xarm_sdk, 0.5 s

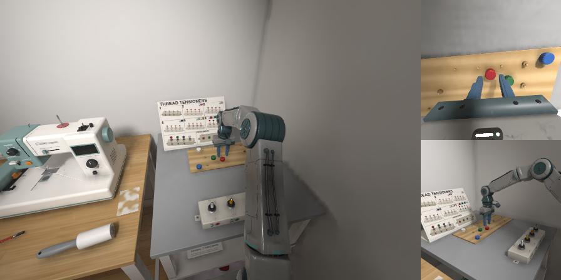R 662 -109 54, 0 1 -100, 2 100 1, 36. Base. Camera 9 128 633, 79 -20 -57, -25 -97 0
arm.set_servo_cartesian([662.2, -108.7, 54.4, 179.3, 0.1, 178.9])
arm.set_gripper_position(280)
base.move(0.0, 0.0, 0.0)

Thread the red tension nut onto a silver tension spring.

arm.set_servo_cartesian([661.5, -110.1, 37.9, 179.3, 0.3, 178.9])
base.move(0.2, 0.0, 0.0)
